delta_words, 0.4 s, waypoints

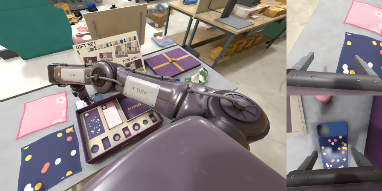R -354 576 396, 0 100 0, 54 0 -84, 92. L -536 462 -71, -42 77 48, 75 0 66, 110. Base. Head -41 53. Camera 599, 0 80 60, 100 0 0

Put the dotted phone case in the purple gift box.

R down 9 tipaway 0 L right 0
